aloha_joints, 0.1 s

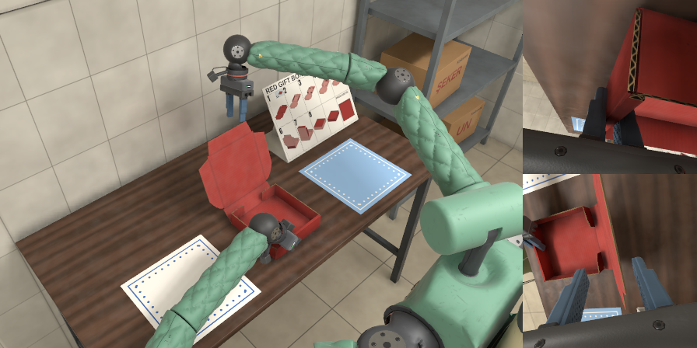R joints 114 22 -97 67 -52 97 -40, 881 -37 316, -19 25 -95, 98 -1 -20, 50. L joints 77 51 -77 133 93 -59 -11, 554 22 31, -1 -64 -77, 100 -1 0, 9. Torso joints 457. Base. Camera -81 777 1214, 53 -51 -68, -70 -72 0
[1.346, 0.883, -1.342, 2.320, 1.617, -1.024, -0.186, 0.08, 1.997, 0.388, -1.693, 1.169, -0.906, 1.700, -0.696, 0.45, 0.457, 0.000, 0.000, 0.000]

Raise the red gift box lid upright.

[1.339, 0.884, -1.344, 2.320, 1.611, -1.014, -0.186, 0.00, 1.945, 0.412, -1.644, 1.130, -0.830, 1.679, -0.704, 0.39, 0.457, 0.000, 0.000, 0.000]
